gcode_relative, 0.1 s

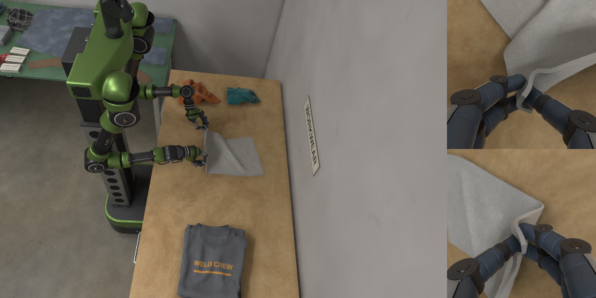R 416 -124 900, 53 14 -83, -74 -39 -54, 0, tips 0 -6 146, 12 4 147, -12 5 147. L 414 118 903, 62 -13 -78, -43 -88 -20, 0, tips 0 8 145, 12 -4 147, -12 -2 147. Base. Camera 376 -1089 2432, 8 57 -82, 99 1 10

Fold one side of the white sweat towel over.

T1 G91 G1 X-3.0 Y-0.3 Z-0.1 A0.0 B1.0 C-0.3 S0.0
T2 G91 G1 X-3.2 Y0.3 Z0.1 A-0.2 B0.4 C0.4 S0.0
